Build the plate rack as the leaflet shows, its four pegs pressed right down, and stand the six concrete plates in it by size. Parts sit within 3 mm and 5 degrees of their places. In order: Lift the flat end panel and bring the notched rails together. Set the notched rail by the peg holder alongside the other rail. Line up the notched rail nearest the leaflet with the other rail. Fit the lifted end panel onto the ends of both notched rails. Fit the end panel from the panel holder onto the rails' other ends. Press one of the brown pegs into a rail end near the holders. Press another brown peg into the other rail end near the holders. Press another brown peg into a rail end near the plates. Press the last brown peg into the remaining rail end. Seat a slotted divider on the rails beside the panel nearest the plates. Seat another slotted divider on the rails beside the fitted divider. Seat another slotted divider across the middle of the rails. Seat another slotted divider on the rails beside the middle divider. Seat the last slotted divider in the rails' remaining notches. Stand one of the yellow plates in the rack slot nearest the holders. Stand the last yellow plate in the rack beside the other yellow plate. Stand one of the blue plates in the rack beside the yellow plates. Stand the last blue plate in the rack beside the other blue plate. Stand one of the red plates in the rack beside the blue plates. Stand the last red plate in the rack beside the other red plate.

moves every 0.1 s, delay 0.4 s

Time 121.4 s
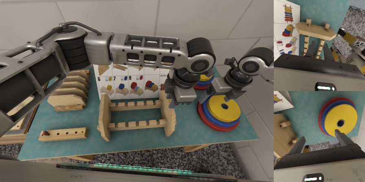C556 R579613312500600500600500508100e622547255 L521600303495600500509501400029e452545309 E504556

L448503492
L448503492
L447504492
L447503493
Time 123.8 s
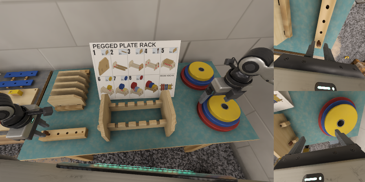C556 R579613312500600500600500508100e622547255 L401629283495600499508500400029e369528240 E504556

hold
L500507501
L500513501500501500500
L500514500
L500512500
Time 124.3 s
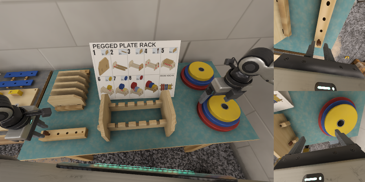C556 R579613312500600500600500508100e622547255 L401629283495600499509500400029e369528240 E504556

L501507500
hold
hold
L500500500500500500471
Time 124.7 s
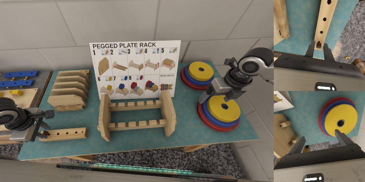C556 R579613312500600500600500508100e622547255 L401635283495600499508500400029e369531244 E504556

hold
hold
hold
hold
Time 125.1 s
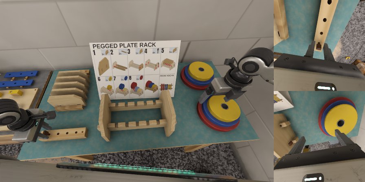C556 R579613312500600500600500508100e622547255 L401635283495600499508500400016e369531244 E504556

hold
L500487500
L500474500
L503466501e498490480
L508465502e499492482
L523469504e500500498
L538473507
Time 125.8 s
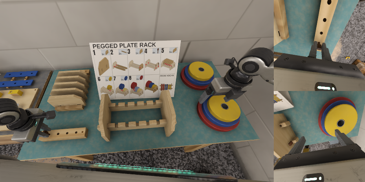C556 R579613312500600500600500508100e622547255 L401631283495600499508500400016e369529240 E504556

L545476510
L546477510
L547477509
L547476509
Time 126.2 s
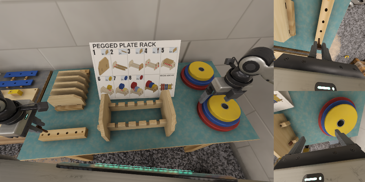C556 R579613312500600500600500508100e622547255 L411615285495600500508500400016e369528239 E504556

L546476509500500500500e517509552
L546477509e523506555
L546477509e529504555
L547478510e533502553
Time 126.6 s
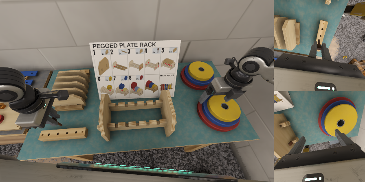C556 R579613312500600500600500508100e622547255 L431605289495600500508500400016e372534257 E504556

L548481511
L549485511
L550490512
L551493513
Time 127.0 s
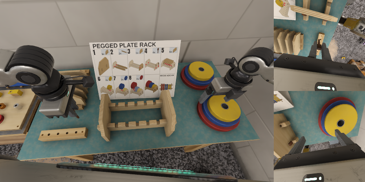C556 R579613312500600500600500508100e622547255 L449596293494600500508500400016e384536281 E504556

L551495513
L551496513
L551496513e551498519
L551496513e550495515
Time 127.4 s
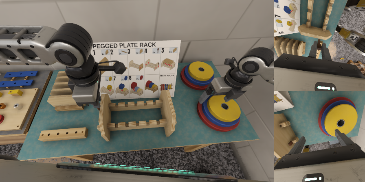C556 R579613312500600500600500508100e622547255 L474590299494600499508500400016e405537300 E504556

L551496513
L551496513
L551496514
L550496514
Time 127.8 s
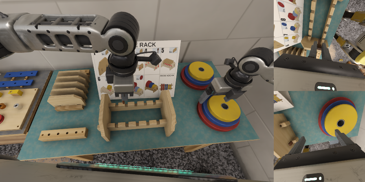C556 R579613312500600500600500508100e622547255 L493588304494600499508500400016e428536310 E504556

L550496514
L551496515
L551498515
L547503515
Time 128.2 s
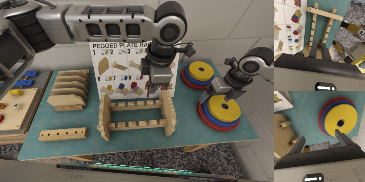C556 R579613312500600500600500508100e622547255 L519586310494600499508499400016e450534311 E504556

L531519514
L513536513e515514491
L496545512501499499500e498520498
L486545509e489520503
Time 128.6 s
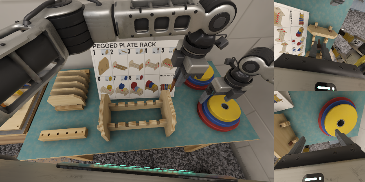C556 R579613312500600500600500508100e622547255 L538585315494600499508499400016e473533306 E504556

L485537505e486519503
L489525503e491513502
L494513502
hold
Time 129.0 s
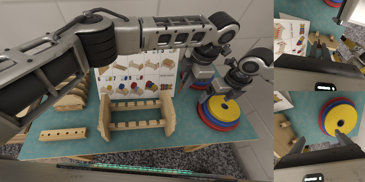C556 R579613312500600500600500508100e622547255 L541603321495600500509500400016e475541304 E504556

hold
hold
hold
L497509501
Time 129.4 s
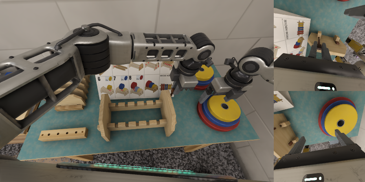C556 R579613312500600500600500508100e622547255 L539609321495600500509500400016e472544304 E504556

L495517501
L495518500
L496515500
L498511500
L500509500
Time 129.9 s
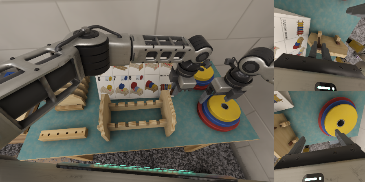C556 R579613312500600500600500508100e622547255 L538613322495600500509500400016e471546304 E504556

L500507500
L500506500
L500504500
hold
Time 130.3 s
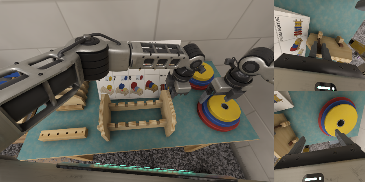C556 R579613312500600500600500508100e622547255 L537618322495600500509500400016e471549303 E504556

hold
L500508500
L500515501
L500518501
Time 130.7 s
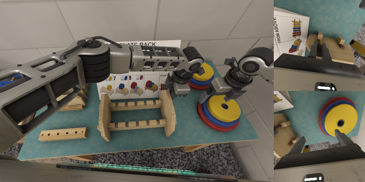C556 R579613312500600500600500508100e622547255 L537620321495600499509500400016e471550303 E504556

L500519501
L500520500
L499522500
L499517500
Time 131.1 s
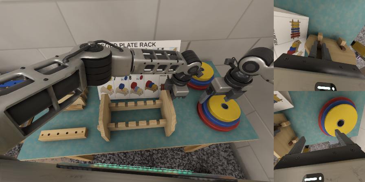C556 R579613312500600500600500508100e622547255 L537625322495600499509500400016e473552301 E504556

hold
hold
L499505500
L499501500500500500513
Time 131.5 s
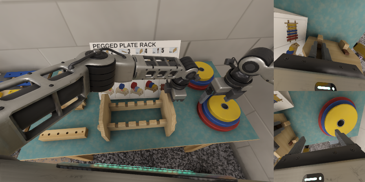C556 R579613312500600500600500508100e622547255 L537630322495600500509500400016e474555300 E504556

hold
hold
hold
hold
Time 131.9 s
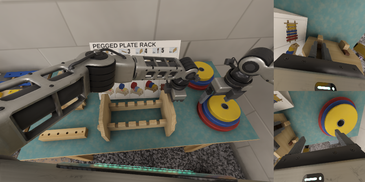C556 R579613312500600500600500508100e622547255 L537630322495600500509500400017e474555300 E504556

hold
L502484501
L505467501e498481508
L506455501e499476509
L503451500e496476509
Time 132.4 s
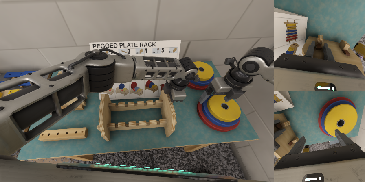C556 R579613312500600500600500508100e622547255 L536630321495600500509500400029e474555300 E504556

L487458500e480478514
L469470500500500499500
L455483501
L447494501
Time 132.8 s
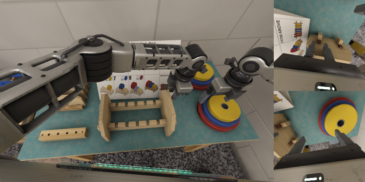C556 R579613312500600500600500508100e622547255 L538610322495600500508501400029e472546303 E504556

L444499501499500500500
L444500501e444497502
L444501500499500500500e446495498
L444501500499500500497
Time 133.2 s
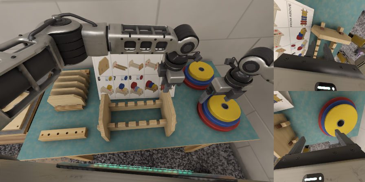C556 R579613312500600500600500508100e622547255 L521603322496600501509501400029e452542310 E504556

L444500501
L444500501500500500500
L444500500500500499500
L444500500
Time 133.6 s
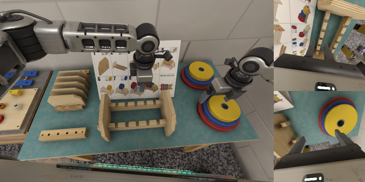C556 R579613312500600500600500508100e622547255 L496603322497600500509500400026e427540309 E504556

L445499501e456492474
L445499501e459492471
L445500501e461492468
L445502501500500500500
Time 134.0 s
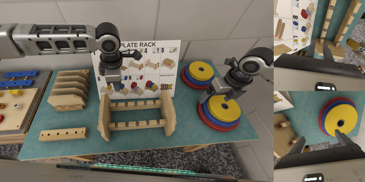C556 R579613312500600500600500508100e622547255 L472603322498600500509501400026e404539300 E504556

L446506501500500499500
L446512501
L448518501
L451523500500500500500
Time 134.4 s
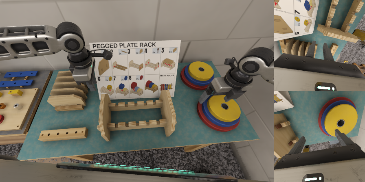C556 R579613312500600500600500508100e622547255 L444603323499600500508501400026e387536286 E504556

L454527501
L458528501500500500500
L467523500
L476516500500500500500
